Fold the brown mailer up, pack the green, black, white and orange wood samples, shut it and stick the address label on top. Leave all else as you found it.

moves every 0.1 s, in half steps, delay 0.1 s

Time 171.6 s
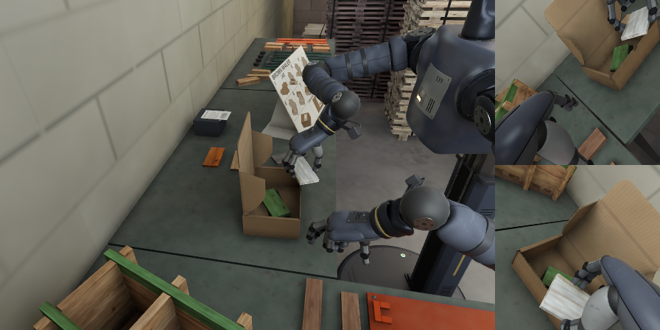C535 R535643440496600503402496480052t514507624i524574626m506574625r489543556l478542551e557603525 L545642367491599505586510451096t515512623i524394624m507394625r490460566l479461559e639628331

hold
hold
hold
R457506487t500519498i500491498m499491498
R417516474
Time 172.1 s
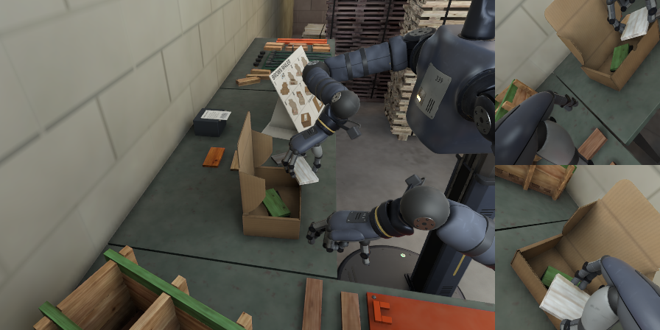C535 R535643440496600502402496480052t514507624i524574626m506574625r489543556l478542551e557603525 L545642367491599505586510451096t515512623i524394624m507394625r490460566l479461559e639628331

R413540472
R431564478500498500500e502518475
R463586487e508530482
R489594496e515542493
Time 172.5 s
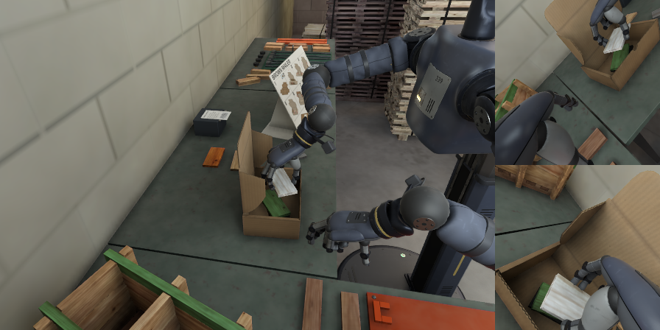C535 R518652435496600503402497480052t513507624i525574625m506574626r489543556l478542551e557605519 L545642367492599505586510451096t515512623i524394624m507394625r490460566l479461559e639628331

R500568500e512534495
R501534502e506516498
R500518500t502519499
R500516500t502514499i499494499m500493498
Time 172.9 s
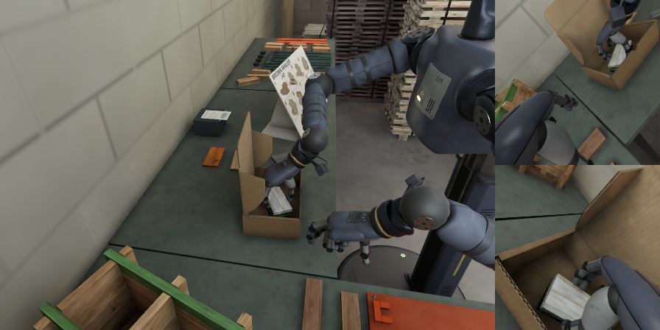C535 R517666434496600503402497479052t513507624i525574625m506574626r489543556l478542551e559612518 L545642367491599505586510451096t515512623i524394624m507394625r490460566l479461559e639628331

Rt501505500i500498500m500497500
Rt500499500i500501500m500501500
R501502502t500498500i500502500m500502500
Rt500497500i500503500m500504500
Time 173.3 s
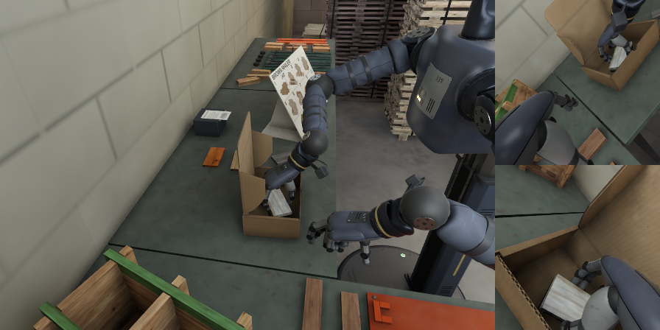C535 R516668434496600503402496479055t513505624i525575626m506575626r489543556l478542551e559612518 L545642367491599505586510451096t515512623i524394624m507394625r490460566l479461559e639628331

Rt500496500i500504500m500504500
Rt501495500i500512500m500511500r500498503l501499504
Rt501500500r501497504l500499503
Rt502504501i499507500r500499505l501498506
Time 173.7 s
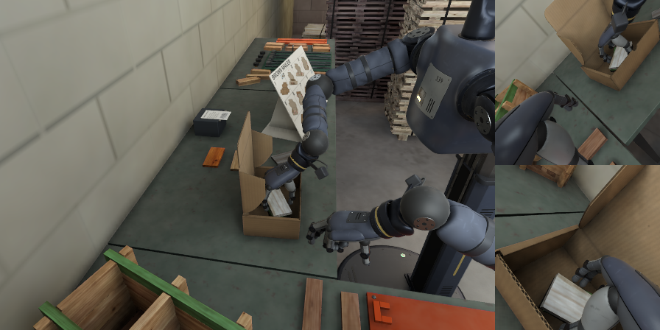C535 R517668434496600503402496479068t513501624i525583626m506583626r490542558l478541553e559613518 L545642367491599505586510451096t515512623i524394624m507394625r490460566l479461559e639628331

Rr500499503l500499503
Rl500500503
Rt500502500r500500502l500500502
Rr500500502
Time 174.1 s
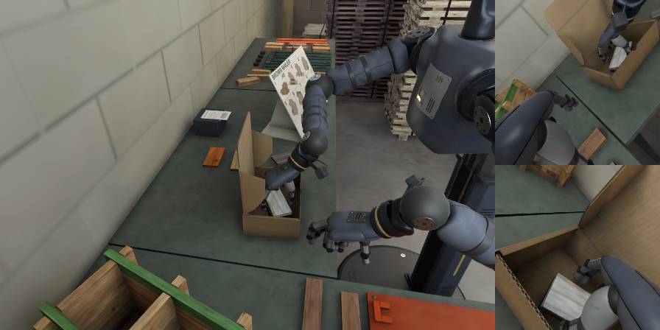C535 R517668434496600503402496479067t515505625i524587626m506588626r490540562l478540557e559613518 L545642367491599505586510451096t515512623i524394624m507394625r490460566l479461559e639628331

Rr500500502
Rr500500502l501500501
R500492503t500495500i500505500m500505500r500500502
R502456511t500492500i500508500m500508500r500500502l501500501
R505420522
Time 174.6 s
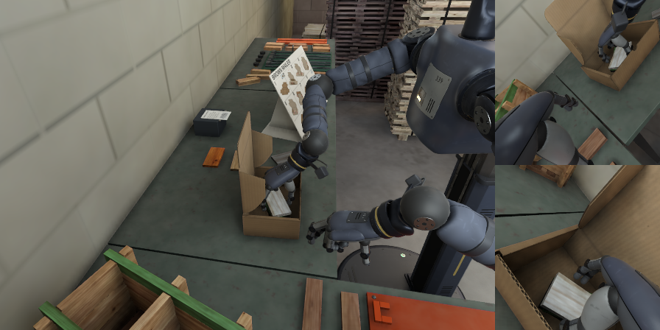C535 R517668435496600503402496479068t515506625i524588626m506589626r490540565l479539559e559612518 L545642367491599505586510451096t515512623i524394624m507394625r490460566l479461559e639628331

R516406531e489454536
R533412538e493458541
R557434541e499472545
R576460545e506484550
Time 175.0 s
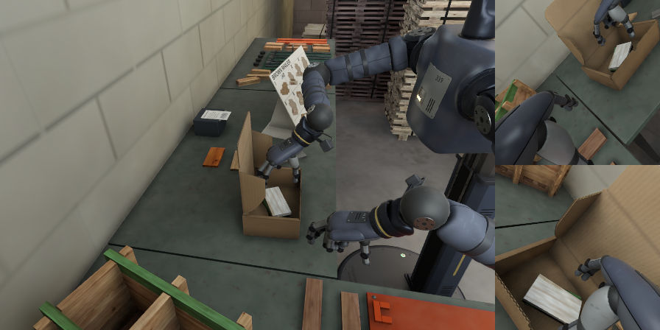C535 R520649441495600502402496479082t515498625i524595626m506595626r490540566l479539559e557604526 L545642367491599505586510451096t515512623i524394624m507394625r490460566l479461559e639627332

R580474556
R576484567
R568494579500502497500
R559498587500506497500
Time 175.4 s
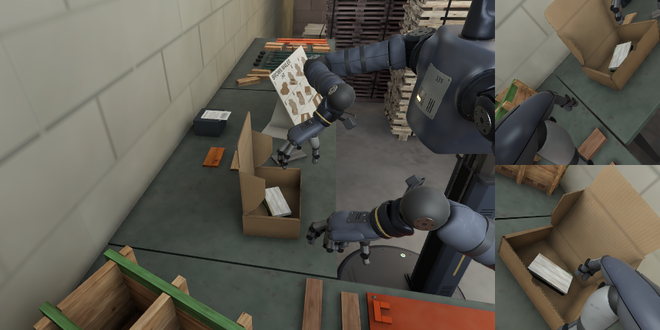C535 R537642453495600502402496479082t515498625i524595626m506595626r490540566l479539559e560602538 L545642367491599505586510451096t515512623i524394624m507394625r490460566l479461559e639628331

R554500591500508497500
R550502592500508497500e551492583
R533504593500510497500e559486587
R509506590499510498500e566484583
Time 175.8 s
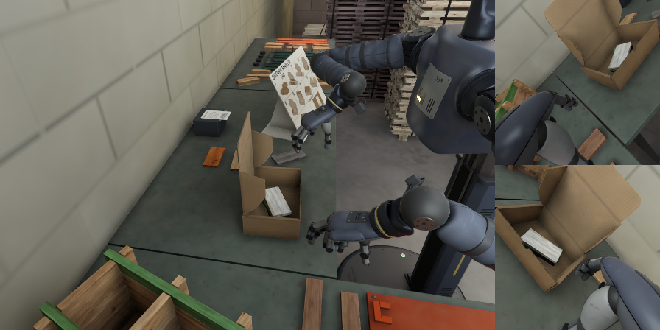C535 R549642473496600502401496484082t515498625i524595626m506595626r490540566l479539559e570602557 L545642367491599505586510451096t515512623i524394624m507394625r490460566l479461559e639628331

R465510570499508498500e554484562
R426510548502508499500e527486532
R405510534502510499500e506488510
R400512528499510498500
